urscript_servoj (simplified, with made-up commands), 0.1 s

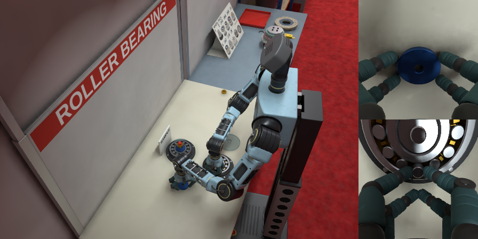R joints 30 -3 -79 83 29 -92 -92, 286 103 52, 0 0 -100, -99 16 0, 10, tips 18 -13 130, 19 13 130, -19 6 128, -19 -6 128. L joints 21 27 -43 81 34 -81 62, 439 199 0, 0 0 -100, -87 -49 0, 48, tips 18 32 116, 19 -32 116, -19 -33 116, -19 32 116. Torso joints 883. Base. Camera 147 1085 1499, 21 -66 -72, -97 -25 -5
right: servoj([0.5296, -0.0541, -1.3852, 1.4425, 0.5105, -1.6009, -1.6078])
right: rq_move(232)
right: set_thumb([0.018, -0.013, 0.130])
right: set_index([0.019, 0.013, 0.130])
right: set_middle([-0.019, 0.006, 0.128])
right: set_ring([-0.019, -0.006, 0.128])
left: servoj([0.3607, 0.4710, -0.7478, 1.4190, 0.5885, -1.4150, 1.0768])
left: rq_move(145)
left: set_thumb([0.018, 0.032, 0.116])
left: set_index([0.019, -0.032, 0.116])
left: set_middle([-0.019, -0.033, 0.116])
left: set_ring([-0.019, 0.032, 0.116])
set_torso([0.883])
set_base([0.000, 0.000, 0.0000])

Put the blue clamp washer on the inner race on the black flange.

right: servoj([0.5302, -0.0535, -1.3847, 1.4488, 0.5109, -1.6066, -1.6054])
right: rq_move(229)
right: set_thumb([0.018, -0.015, 0.130])
right: set_index([0.019, 0.015, 0.130])
right: set_middle([-0.019, 0.008, 0.128])
right: set_ring([-0.019, -0.008, 0.128])
left: servoj([0.3599, 0.4694, -0.7489, 1.4145, 0.5879, -1.4112, 1.0750])
left: rq_move(167)
left: set_thumb([0.018, 0.027, 0.111])
left: set_index([0.019, -0.027, 0.112])
left: set_middle([-0.019, -0.027, 0.112])
left: set_ring([-0.019, 0.027, 0.112])
set_base([0.000, 0.000, -0.0001])
